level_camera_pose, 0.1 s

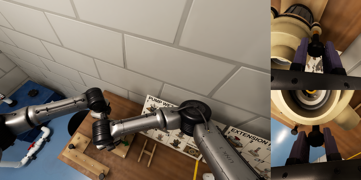R -117 632 116, 0 100 0, 90 0 43, 28. L -168 633 254, 0 100 0, 25 0 97, 29. Base. Camera 877, 0 84 54, 100 0 0
R471658279500600500590500543028 L458658314500600500525500597029 B500500500

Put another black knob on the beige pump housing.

R471659279500600499600500493019 L458659314500600501569499572020
